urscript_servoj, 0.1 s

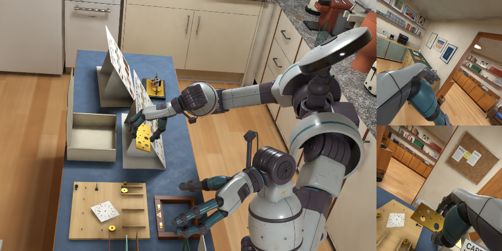R joints 58 30 -48 128 18 -93 51, 633 -18 288, 29 4 -96, 94 16 29, 52, tips 21 21 153, 34 93 154, 9 93 154. L joints 29 52 42 135 25 -104 91, 470 636 609, 90 3 -44, -2 -99 -11, 119, tips 21 14 152, 30 -130 154, 6 -130 154. Torso joints 551. Base. Camera 520 1418 1396, -3 -81 -58, -99 -7 15
servoj([1.0037, 0.5269, -0.8435, 2.2326, 0.3201, -1.6286, 0.8844]) # right
rq_move(143) # right
set_thumb([0.021, 0.021, 0.153]) # right
set_index([0.034, 0.093, 0.154]) # right
set_middle([0.009, 0.093, 0.154]) # right
servoj([0.5029, 0.9066, 0.7315, 2.3564, 0.4359, -1.8169, 1.5814]) # left
rq_move(0) # left
set_thumb([0.021, 0.014, 0.152]) # left
set_index([0.030, -0.130, 0.154]) # left
set_middle([0.006, -0.130, 0.154]) # left
set_torso([0.551])
set_base([0.000, 0.000, 0.0000])

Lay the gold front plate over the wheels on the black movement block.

servoj([0.9683, 0.6135, -0.7502, 2.2909, 0.3481, -1.5780, 0.8415]) # right
rq_move(175) # right
set_thumb([0.024, 0.045, 0.149]) # right
set_index([0.032, 0.081, 0.153]) # right
set_middle([0.008, 0.082, 0.151]) # right
servoj([0.5008, 0.9065, 0.7309, 2.3562, 0.4338, -1.8175, 1.5812]) # left
set_base([0.000, 0.000, -0.0001])
